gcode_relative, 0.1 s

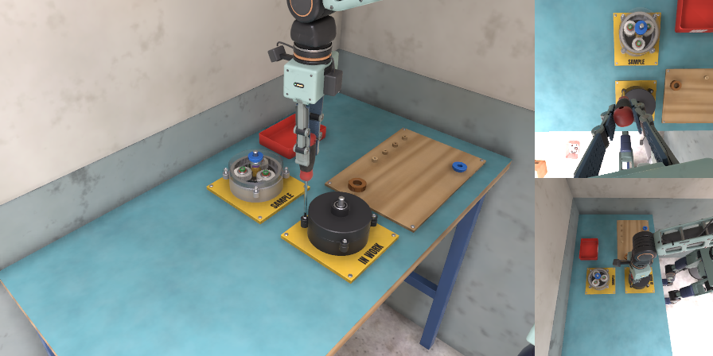R 549 138 1091, 0 0 -100, 26 -97 0, 31. Base. Camera 83 720 1583, 56 -57 -60, -72 -70 -1

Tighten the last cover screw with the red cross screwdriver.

G91 G1 X-0.4 Y-0.2 Z0.0 A0.1 B0.0 C-12.1 S0.0
